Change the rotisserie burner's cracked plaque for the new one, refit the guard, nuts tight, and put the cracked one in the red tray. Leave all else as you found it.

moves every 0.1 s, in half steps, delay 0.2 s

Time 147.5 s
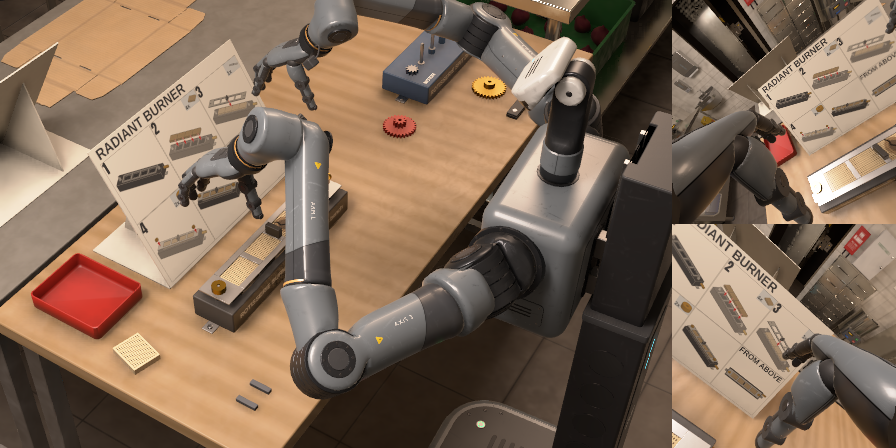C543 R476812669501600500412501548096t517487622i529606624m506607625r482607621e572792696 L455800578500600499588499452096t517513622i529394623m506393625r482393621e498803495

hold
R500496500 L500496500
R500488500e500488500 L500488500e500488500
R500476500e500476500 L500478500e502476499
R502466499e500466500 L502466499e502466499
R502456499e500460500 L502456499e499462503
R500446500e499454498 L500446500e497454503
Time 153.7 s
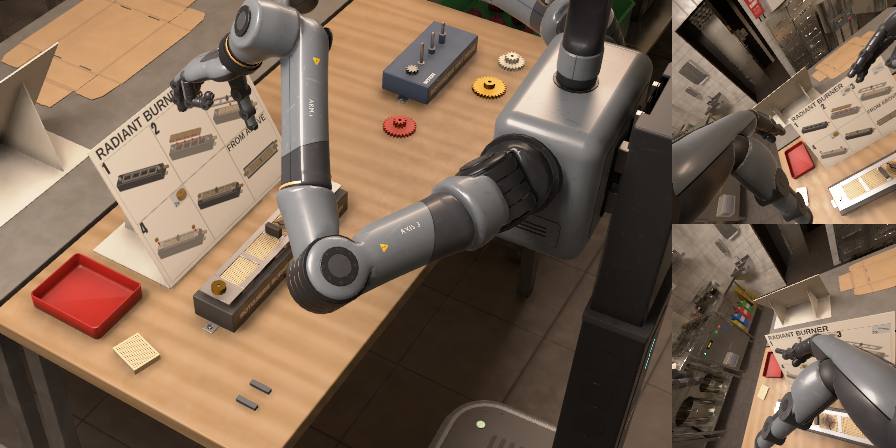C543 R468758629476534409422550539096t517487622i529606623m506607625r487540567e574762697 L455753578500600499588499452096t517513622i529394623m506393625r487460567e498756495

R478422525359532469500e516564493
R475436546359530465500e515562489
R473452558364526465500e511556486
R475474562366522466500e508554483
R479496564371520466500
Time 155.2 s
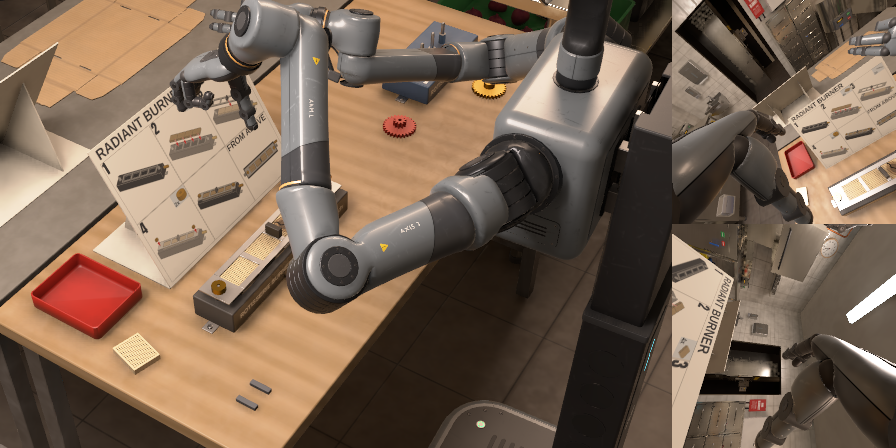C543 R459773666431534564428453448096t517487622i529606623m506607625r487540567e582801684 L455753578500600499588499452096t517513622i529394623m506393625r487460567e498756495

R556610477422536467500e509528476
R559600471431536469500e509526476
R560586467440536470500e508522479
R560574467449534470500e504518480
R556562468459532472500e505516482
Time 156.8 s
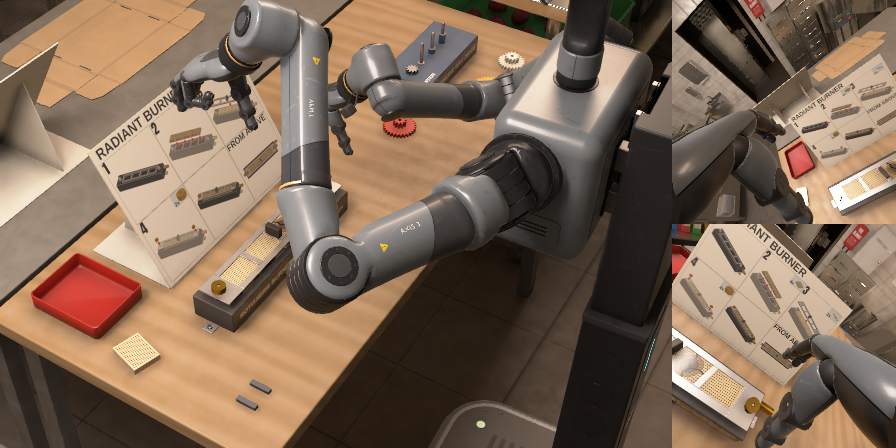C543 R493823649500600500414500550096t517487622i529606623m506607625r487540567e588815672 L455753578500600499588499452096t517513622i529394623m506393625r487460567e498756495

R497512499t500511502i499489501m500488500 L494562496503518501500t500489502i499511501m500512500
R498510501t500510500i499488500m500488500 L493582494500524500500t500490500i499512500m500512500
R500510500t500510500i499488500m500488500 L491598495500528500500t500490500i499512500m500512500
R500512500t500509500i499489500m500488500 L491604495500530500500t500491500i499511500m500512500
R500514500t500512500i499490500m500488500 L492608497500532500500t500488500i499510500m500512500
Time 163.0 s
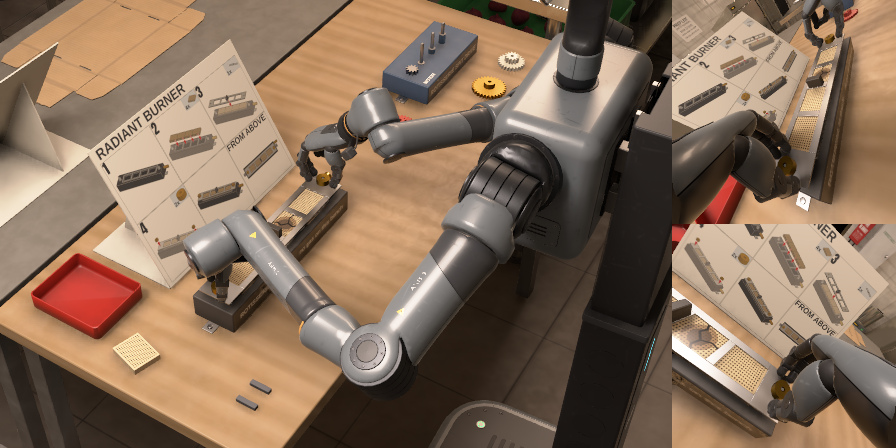C543 R494846647500600500413500550033t517522624i526571625m506571625r487540567e596819669 L449846574500600500524500403033t517479624i526429625m506429625r487460567e516794489

Rt500505500i500495500m500495500 Lt500494500i499506500m500505500
Rt500500499i500495500m500495500 Lt500499500i499506500m500505500
Ri500495500m500495500 Lt500500499i499506500m500505500
Ri500495500m500495500 Li500502500m500505500
Ri500497500m500497500 Lt500496499i500502499m500501500
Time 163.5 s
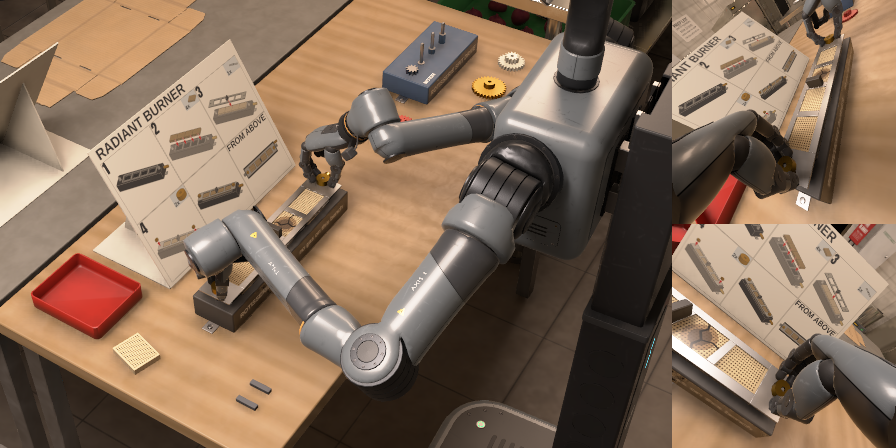C543 R494846647500600500413500550022t517525624i525564625m506564625r487540567e596820669 L450846574500600500524500403022t517475624i525437625m506436625r487460567e516794488

Rt500507499i500498499m500499499r500500499 Lt501489498i500504498m500501499r500500499
R502500499500496500500t501514498i500496499m500497498r500500497 L500500500500498500500t501483497i499507498m500503498r500500497
R502500499500482500500t501518496i500494498m500494497 L500500500500484500500t502480495i499509497m500506497
R500500500500466500500t501516496i499493497r500500497 L499500503500464500500t501482495m500507497r500500497
R497500499500440500500t501516496i499491497m500491497r500500497 L497500503500438500500r500500497
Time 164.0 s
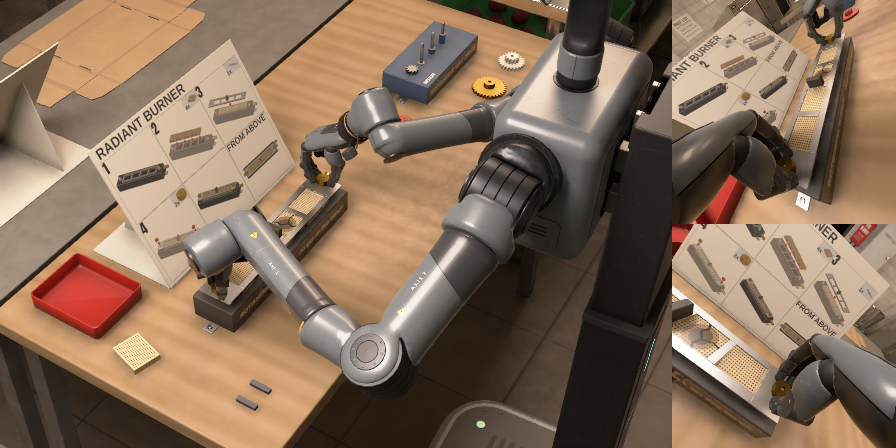C543 R494846647500600500412500548019t517526623i525562625m506562625r487540565e596819670 L450846574500600500526500403019t517473624i525439625m506438624r487460565e516794489

R497500499500416500500m500492497r500500497 L496500502500416500500r500500497e540548506
R499500498500406500500r500500497 L495500502500404500500t504483496r500500497
R499500498500404500500r500500497 L494500501501402502500
R499500498498404501500 L496500500501402502500r500500497
R499500498497406499500r500501497 L495500498500402500500
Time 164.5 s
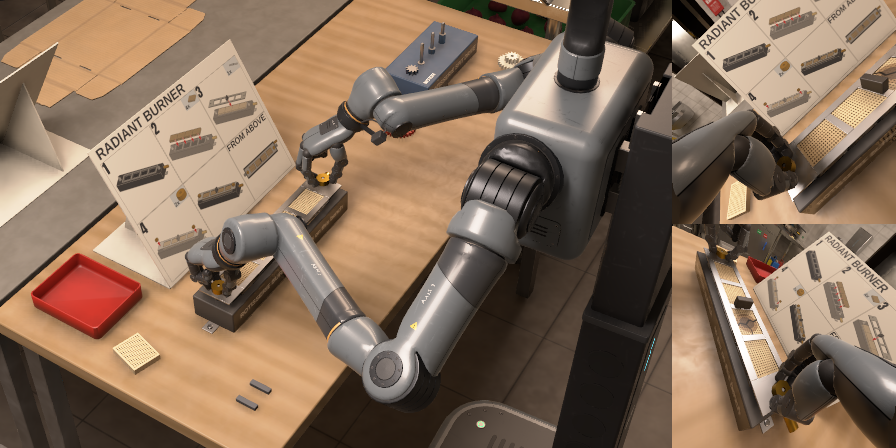C543 R494846647500600501402501482018t517527623i525561624m506561625r487540561e600811682 L449846575501600500581499442018t516473624i525440624m506438624r487460561e524803490

R499500498497406499500 L495500498500402500500
R500500496498404501500 L495500498498402501500r500499499
R500500496500404500500r500501499 L497500497497402499500
R500500496499408498500 L497502497499404498500e480520597
R500500496499420498500 L498502496499418498500t502482495r500499499
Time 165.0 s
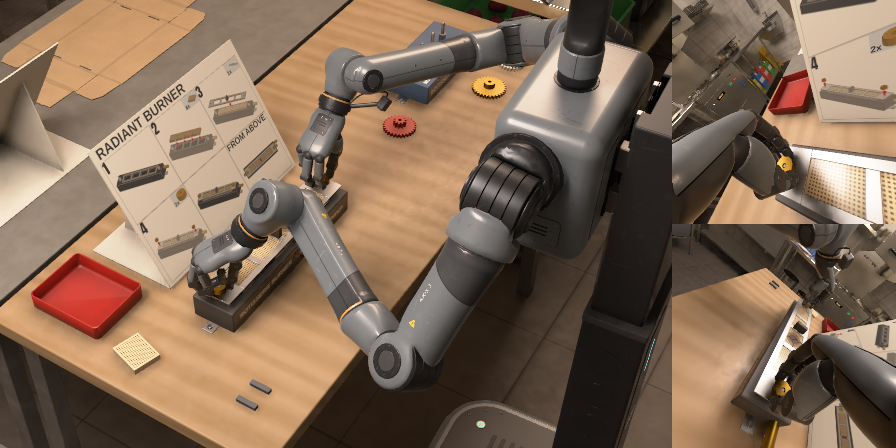C543 R495846647499600501451500413018t517526623i525560624m506561624r487541558e591796692 L449846574499600501596500529018t517473624i525440624m506438624r487459558e527818509

R500500496497434499500 L498500496497434499500
R500500496499440498500 L498500496498442501500e497508576
R502500495501434497500 L498500496500458500500e510510572
R502500495502418499500 L501500497499480498500
R501500493500432500500 L501502497
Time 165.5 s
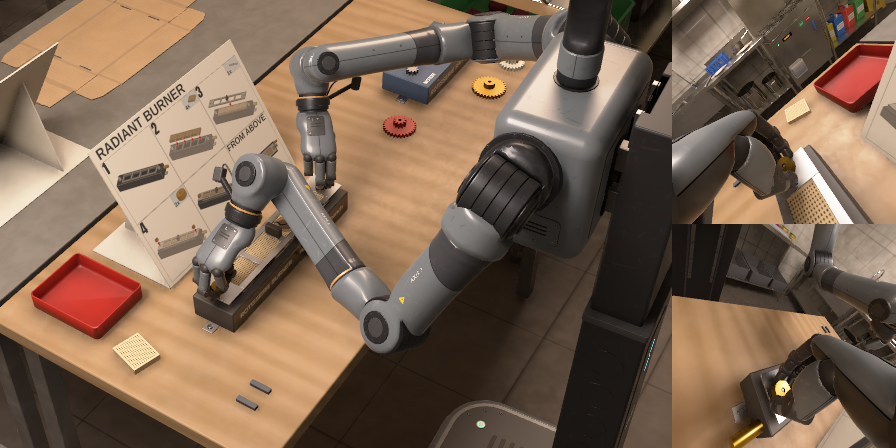C543 R495846647500600500523500403018t517526624i525560624m506561624r487542557e572790686 L448846574499600500555500583018t516473624i525440624m506438624r487458557e526823535

R501500493499466498500
hold
hold
R500500496500504500500t500512497i500495499m500496498 L501500497500506500500t502488497i500505499m500505498r500499500
R499500498500508500500t500504500i500499500m500499500 L502500499500508500500t501496499i500502499m500502499r500499500
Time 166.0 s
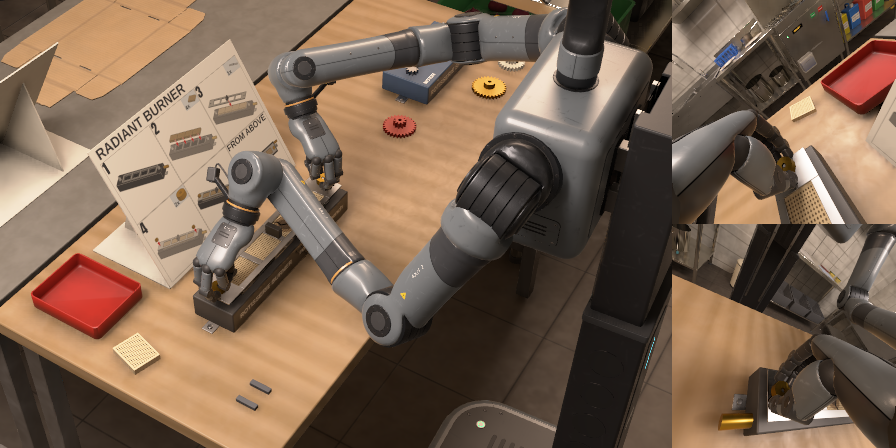C543 R495846647500600500551500414018t518526624i525560624m506560624r487542557e565787682 L448846574499600500553501585017t516473624i525440624m506438624r487458557e526823537

R500500500500508500500t500499500i500501500m500501500 L502500499500510500500t500501500i500499500m500499500r500501500
R498500501499510498500t500498500m500501500 L502502499500512500500t500501500i500499500m500499500r500501500
R498500501499522498500t500498500i500502500m500502500 L503502501500520500500t499502500i500498500m500498500
R500500500500536500500t500498500i500502500m500502500 L503500501500536500500t499502500i500498500m500497500
R500500500503562501500t500495500i501509500m500508500r500499502 L502500499500562500500t499506500i501492500m500493500r500500502
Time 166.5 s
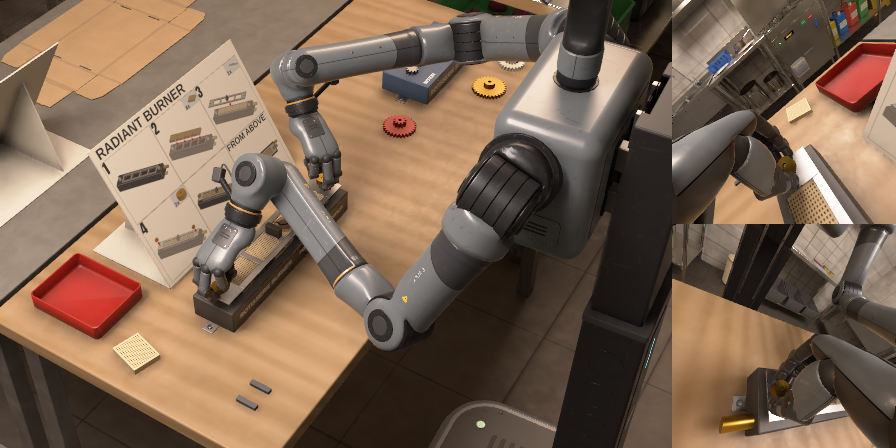C543 R495846647500600499544499410022t517524624i525562625m506562625r487542557e566788683 L448846574499600500561501579021t517475624i525438625m506437624r487458557e526823535

R501500497500586500500t500494499i501512499m500511499r500499505 L502500499500586500500t500508499i501489500m500491500r500501505
R501500497498598501500t500497500i501509500m500509500r500499505 L503500501500598500500t500508499i501491500r500501505
R502500499500600500500m500504500r500499506 L503500501500602500500r500501506e514476395
R499500498500600500500t500501500r500499505 L501500502501602502500t501500500r500500505
R498500496499600503500 L501498502503600501500t500497500r500500504
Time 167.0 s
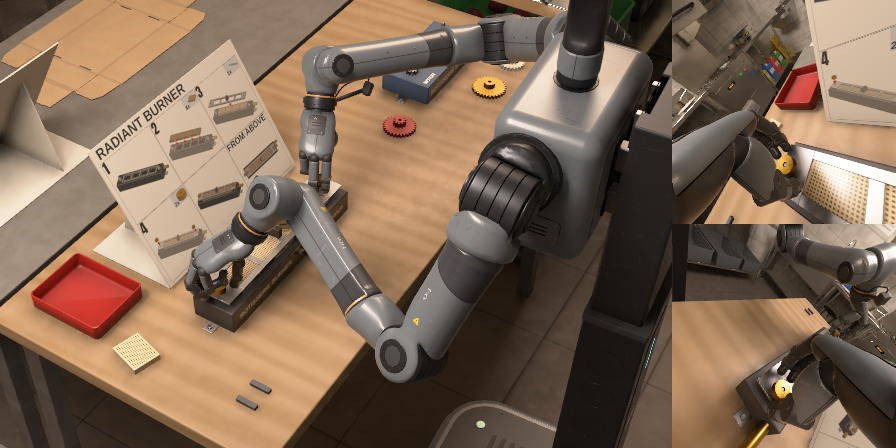C543 R495846647501600501466501406039t517519624i526574625m506574625r487541563e585794692 L449846574500600499599500512041t516484623i526427625m506427624r487460562e531821511

R499500498499600503500r500500502 L503498501502600499500t500496500
R499500498499600503500 L502498499502600499500t500496500i500502500m500501500
R499500498501600502500e535566456 L500500500503600501500t501492499i500504499m500504499r500500498
R497502499501600502500 L500500500503600501500t500499500i500499500m500499500r500500501
R497502499501600502500 L499500498502600499500i500498500m500499500
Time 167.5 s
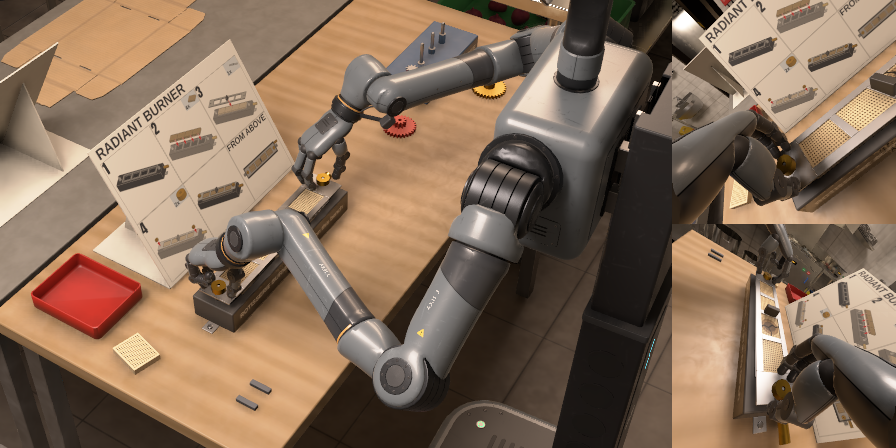C543 R495846647500600500407500463038t517520623i526574625m506573625r487540566e599801691 L450846574500600499575499434036t517480623i526427625m506427624r487460566e529810494

R497502499500600500500 L499498498502600499500t499504501e441456511
R498502501502600499500 L500500500502600499500
R498500501502602499500 L501500502502600499500
R500500500502602499500 L500498500499602498500
R502500499504600498500e437516419 L500498500499600498500
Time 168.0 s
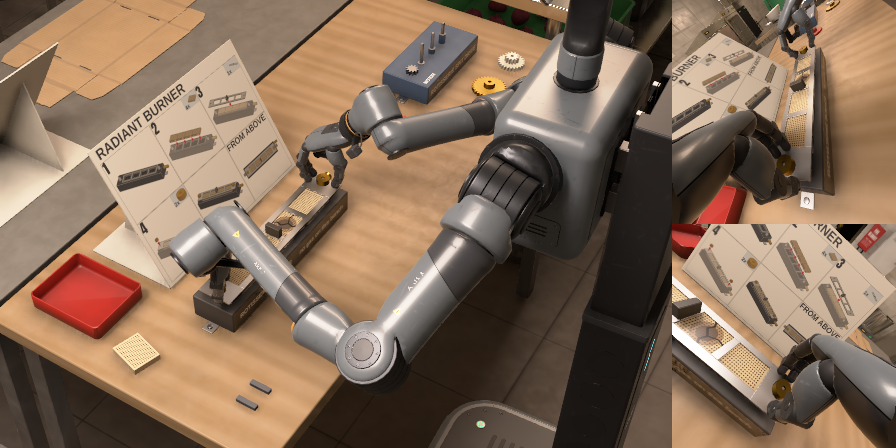C543 R494846647500600499415501552038t517520623i526574625m506573625r487540566e597817673 L450846574499600500492500400037t517480624i526426624m506427624r487460567e514797493

R500500500504592498500 L501498502499592498500
R500500500502584499500 L501500502500586500500i500501500
R502500499502562499500e461504423 L502498499500564500500
R503500497501530497500 L500498500499530498500i500501500
Lt500499500
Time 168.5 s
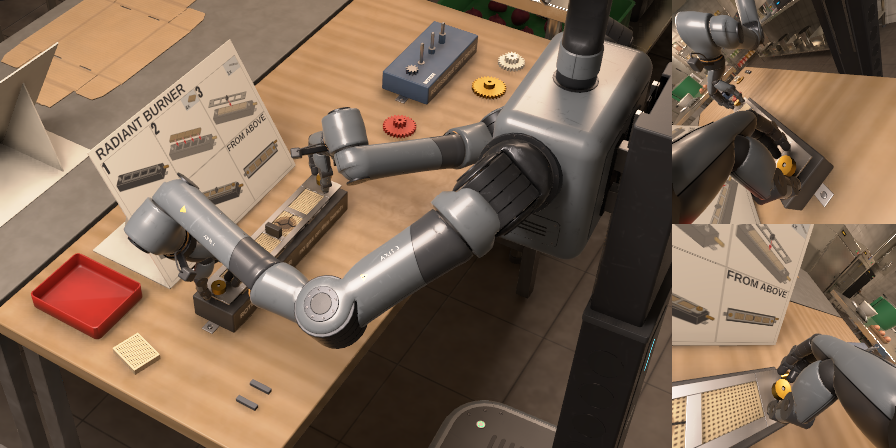C543 R494846647499600499482500598038t517519623i526574625m506573625r487540566e582822652 L450846574500600501420501440038t517481624i526426625m506427624r487460567e500792510

Ri500499500
L503500501498500501500
hold
hold
Rt499505500i500495500m500495500 Lt500495500i500505500m500504500
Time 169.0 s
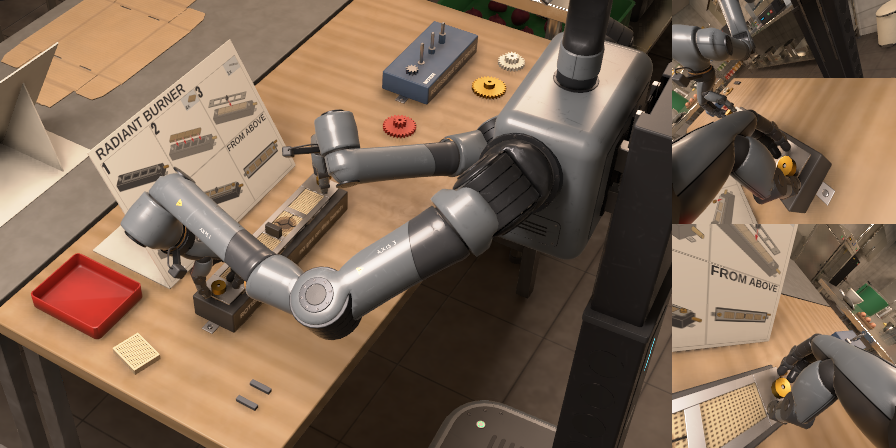C543 R494846647500600500490500599037t517520623i526573625m506573625r487540566e580822646 L450846574501600500416501446037t517480624i526426625m506427624r487460567e498791514

hold
Ri499495500m500495500 Lt500495500m500504500
Rt500504500i499495500m500495500 Lt500495500i500505500m500504500
Rt500504500i499495500m500495500 Lt500501500i500505500m500504500
Rt500504500i499494500m500495500 Lt500501500m500504500
Rt500504500i500499500m500495500 Li500505500m500504501
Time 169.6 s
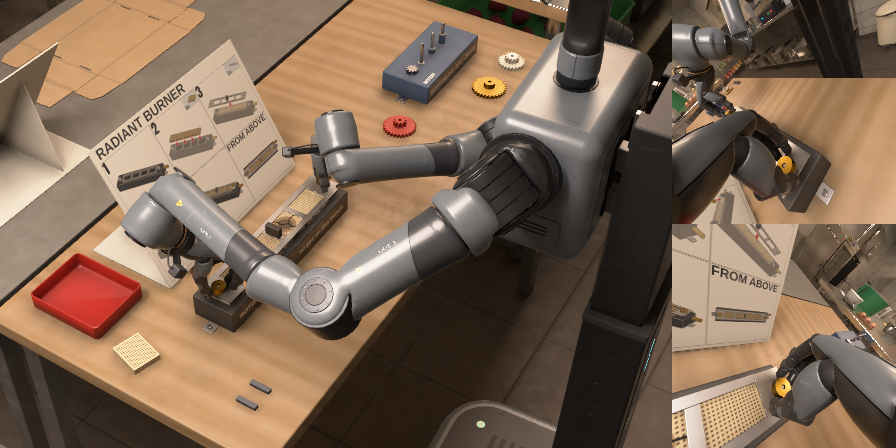C543 R494846647500600500490500599026t517525623i525567625m506567625r487540566e580822646 L450846573501600500416500446027t517475624i525432625m506432624r487460567e498791514

Rt500504500m500499500 Li500505500m500504501
Rt501503499i500496499m500498499 Li500505500m500505500
Rt501508498i499492498m500496498r500500498 Li500500499m500506500
R500500500t501510497i499491497m500494497r500500497 Lt500497499i500501499m500501499
L497500499t501491498i500504499m500503498r500500499
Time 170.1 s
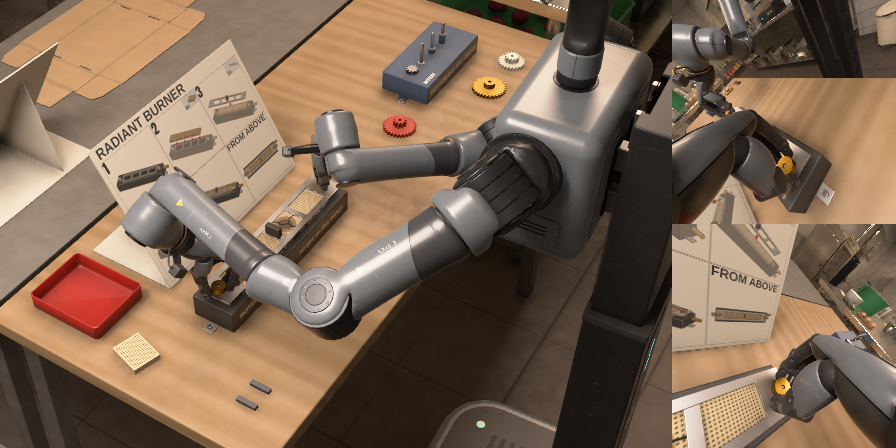C543 R494846647500600500490500599019t517528623i525565625m506563625r487540566e580822646 L450846574501600500416501446022t517477624i525438625m506439625r487460567e498791514

Rt501510497i499492498r500500497 Lt501486497i499507499m500505497r500500497
Rt501511497r500500497 Lt501488498
Li499508498r500500497
Rr500500497 Lr500500497
Ri499491498 Lr500500497
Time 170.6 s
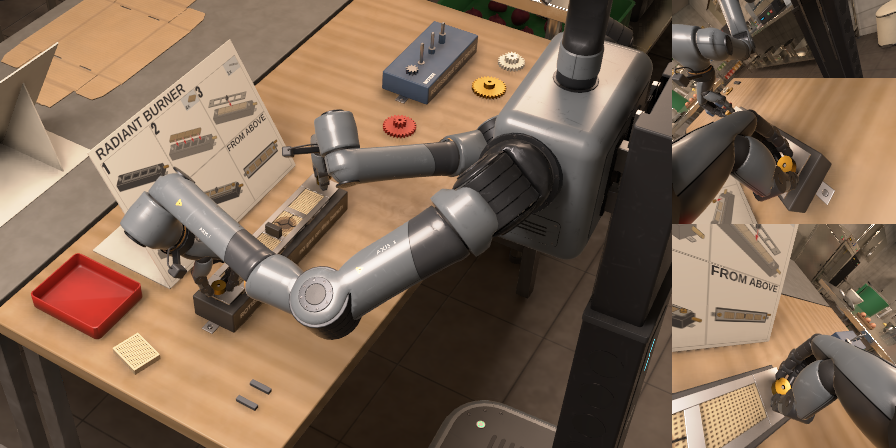C543 R494846647500600500490500599018t517529623i525564625m506562624r487540562e580822646 L450846574501600500416501446019t517474623i525438625m506439625r487459564e498791514

Rt501512497r500501497 Lt501489497r500500497
Rm500495498
R502500499500492500500i499491497r500501498 L500500500500490500500t501488497m500506497r500500497
R502500499500476500500t501513496r500501499 L500500500500476500500i499508497
R502500499500450500500r500501499 L500500500501450502500t502487497i499509497m500507497r500499498
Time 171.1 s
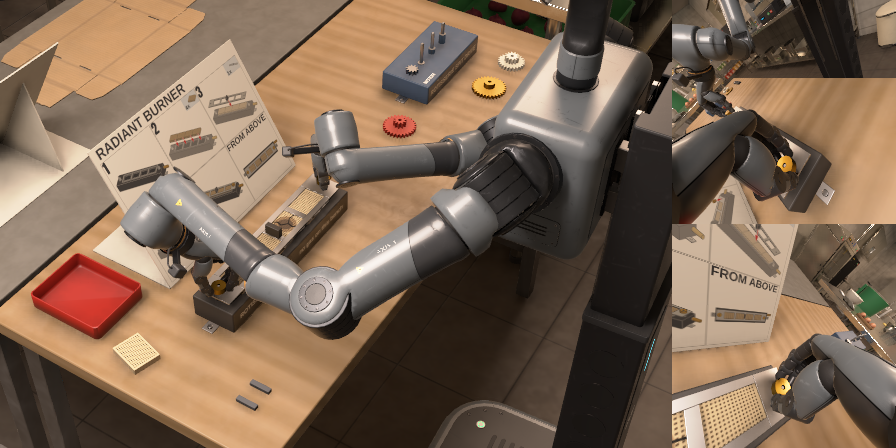C543 R494846647500600500487500599018t517529623i525564625m506562624r487541558e581823646 L450846574501600500417501444019t516474623i525439625m506439624r487459560e498791513

R502500499500422500500t501514496i499490497m500494498r500501499 L499500503501422502500t502486496r500499498
R504498498500404500500 L498500501500404500500t502485496m500507497
R504498498500400500500e565488585 L498500501502398499500r500499499
R504498500500398500500 L497500499503398501500
R503498501500398500500 L497498499501398502500
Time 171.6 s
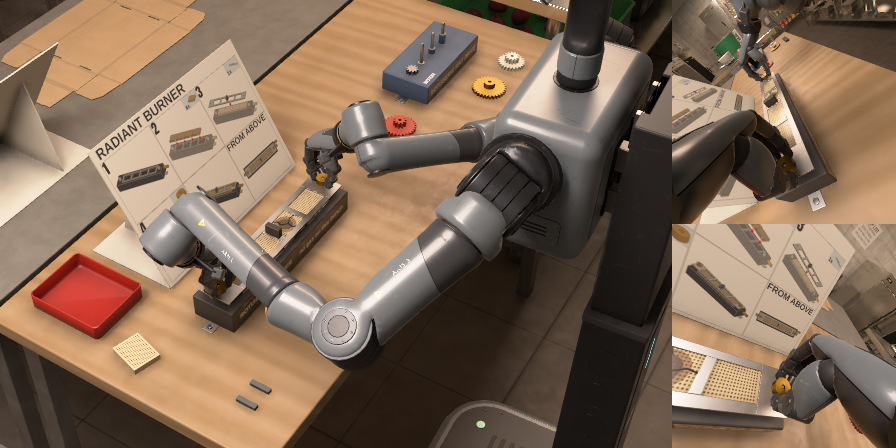C543 R495846647500600501426500567017t517530623i525565625m506563624r486543556e594822663 L450846574501600500474500403018t517473623i525439625m506439624r487458557e509795498

R503498501498398501500 L497498499500398500500e558518459
R501498502498398501500 L497500499503398501500
R501498502500398500500 L497500499501400502500
R501498502499398498500 L499498498501400502500e547564527
R499498503499398498500 L499500498500398500500
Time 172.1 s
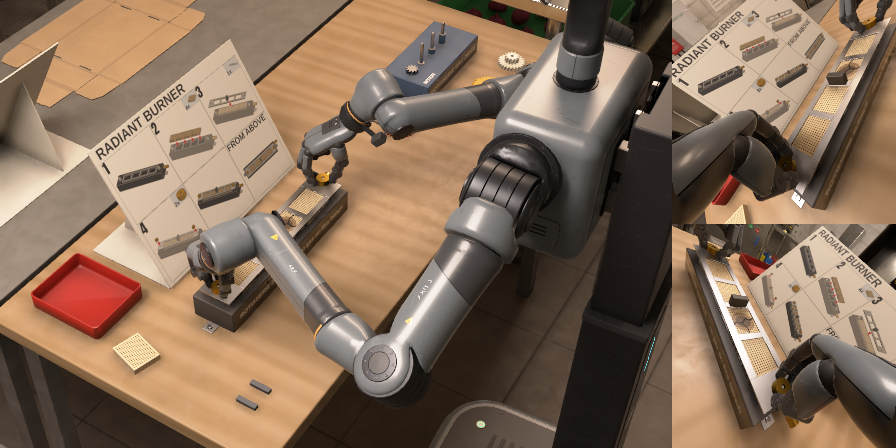C543 R495846647500600501401500487017t517530623i525565625m506563624r486543556e602814680 L449846574500600500556500417018t517473623i525438625m506439624r486458557e521799489

R499498503497398499500 L498500496500396500500
R499498503497400499500 L499498498498398501500
R499498503500398500500 L499500498498398501500
R498498501500398500500 L499500498500398500500
R498498501499398498500 L501498497499398498500e482526600
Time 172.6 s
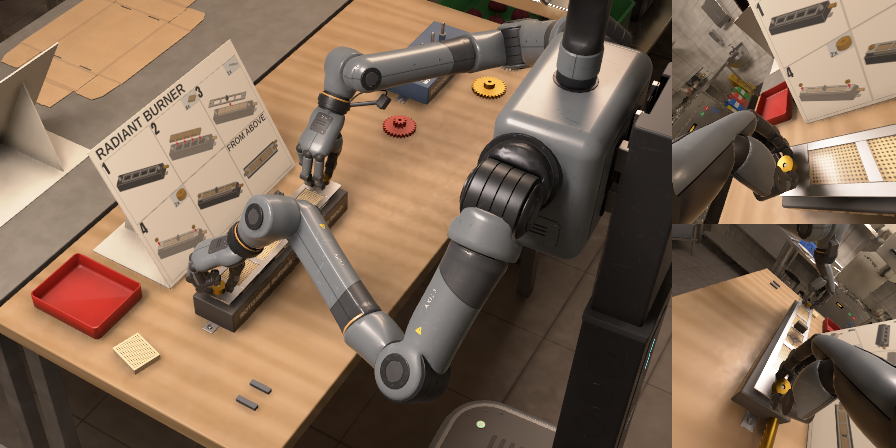C543 R495846648499600501461500408017t517530623i525565625m506563624r486543556e587795692 L449846574500600501600500507018t517473623i525438625m506439624r486458557e530819507

R498498501499404498500 L501500497497406499500
R497498499499414498500 L502500499497416499500
R499496498502422499500 L502498499499424498500e491504592
R499496498502448499500 L502500499499452498500e502504572
L502500499500482500500
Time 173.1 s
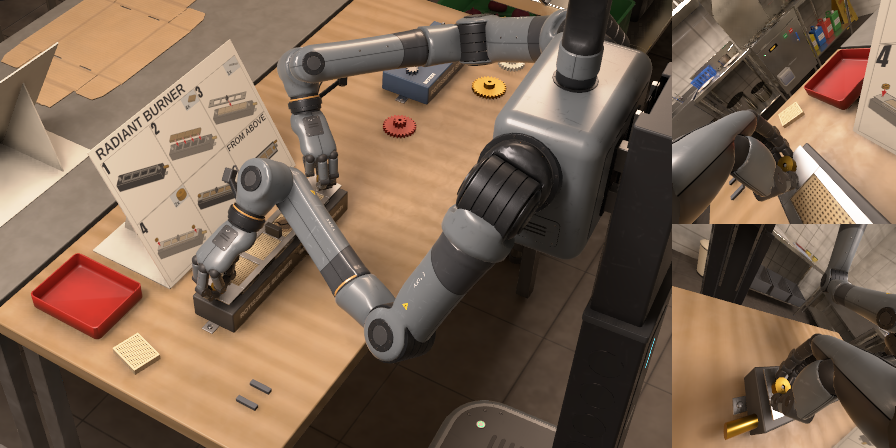C543 R494846648500600499537499407017t517530623i525565625m506562624r486543556e570790685 L449846574499600500566500575018t517473623i525439625m506440624r487458557e526823528

Lt501487497m500505498
Lt501486497m500506498r500499500
Lt501485496i499510497
hold
R500498500500502500500t500508498i500494499m500497499 L503500501499504498500t501491498i500506498m500504499
R502498499500512500500t500501500i500499500m500499500 L503500501499512498500t500499500i500501500m500501500
